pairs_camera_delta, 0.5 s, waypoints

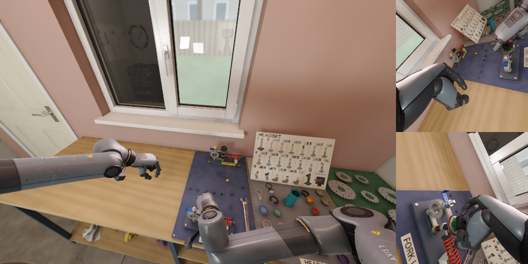R 43 336 567, 28 67 69, -34 -60 72, 18, tips 17 23 108, 26 69 109, 6 45 63, -14 43 56. L -201 191 585, 1 81 58, -78 37 -50, 3, tips 17 -32 123, 25 -60 125, 6 -44 75, -13 -40 66. Base. Camera 727, 0 -81 -58

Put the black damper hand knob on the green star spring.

R: position x=+0 y=+1 z=+1 grip=+8 thumb thumb_x=+0 thumb_y=-7 thumb_z=+0 index index_x=+0 index_y=+6 index_z=+0 middle middle_x=+0 middle_y=-1 middle_z=+4 ring ring_x=+0 ring_y=-1 ring_z=+4 | L: grip=+1 thumb thumb_x=+0 thumb_y=+0 thumb_z=+0 index index_x=+0 index_y=+0 index_z=+0 middle middle_x=+0 middle_y=+0 middle_z=+0 ring ring_x=+0 ring_y=+0 ring_z=+0 | base forward=+0 left=+0 turn_left=+0.0
